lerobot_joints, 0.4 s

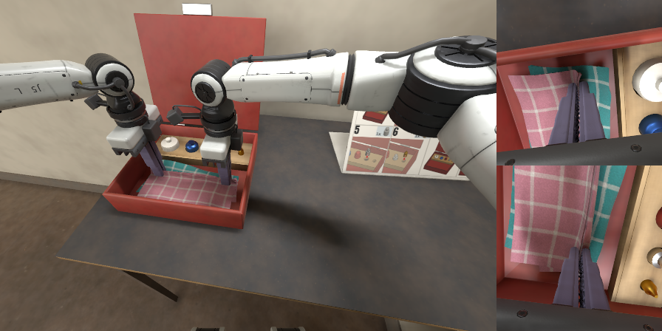R joints 98 -1 -103 71 102 -80 -10, 474 57 32, 0 0 -100, 99 -16 0, 3. L joints 102 44 -109 91 -81 79 -54, 504 244 32, 0 -1 -100, 99 -15 0, 3. Torso joints 277. Head 0 48. Camera 148 0 445, 67 0 -74, 0 -100 0
{"right_j1.pos": 97.9, "right_j2.pos": -1.0, "right_j3.pos": -103.4, "right_j4.pos": 71.5, "right_j5.pos": 102.1, "right_j6.pos": -79.7, "right_j7.pos": -10.4, "right_grip.pos": 2, "left_j1.pos": 101.8, "left_j2.pos": 43.8, "left_j3.pos": -108.8, "left_j4.pos": 91.3, "left_j5.pos": -81.3, "left_j6.pos": 79.2, "left_j7.pos": -53.6, "left_grip.pos": 2, "t1.pos": 277.0, "pan.pos": -0.1, "tilt.pos": 47.9}

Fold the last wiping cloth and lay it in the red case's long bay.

{"right_j1.pos": 97.7, "right_j2.pos": -0.9, "right_j3.pos": -103.5, "right_j4.pos": 71.4, "right_j5.pos": 101.9, "right_j6.pos": -79.6, "right_j7.pos": -10.5, "right_grip.pos": 16, "left_j1.pos": 101.1, "left_j2.pos": 43.7, "left_j3.pos": -108.1, "left_j4.pos": 91.3, "left_j5.pos": -82.1, "left_j6.pos": 79.7, "left_j7.pos": -53.3, "left_grip.pos": 16, "t1.pos": 278.2, "pan.pos": -0.1, "tilt.pos": 47.9}
